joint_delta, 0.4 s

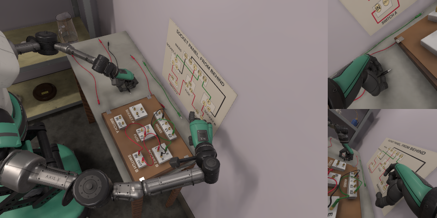R joints 104 50 -81 36 154 -81 -82, 672 -349 169, 24 52 -82, 35 74 58, 37, tips 15 11 112, 15 83 114, 6 43 74, -10 40 66, -21 39 59. L joints 78 32 -68 103 37 -82 66, 592 42 -2, 1 -8 -100, -100 -2 -1, 5, tips 17 -32 106, 18 -62 107, 7 -43 75, -10 -40 66, -22 -39 60. Torso joints 152. Base. Camera 312 -644 900, 35 46 -82, 87 -48 10

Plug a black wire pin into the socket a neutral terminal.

R500498500496500499499500t500500500m500500500r500500500l501500499 L496496497493494504504501t500500500i500500500m500500500r500500500l501500500 B500500500
